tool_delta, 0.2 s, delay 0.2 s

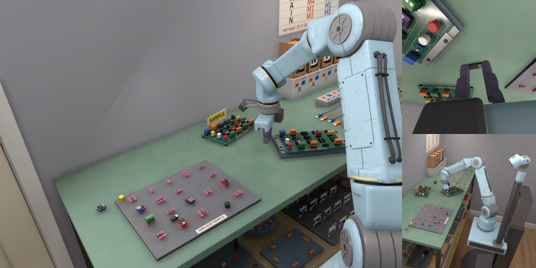R 175 496 886, 1 100 1, -45 1 -89, 20. Base. Camera 577, -4 47 88, 100 8 0

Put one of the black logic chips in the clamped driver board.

R552435501500500563480 B500500500
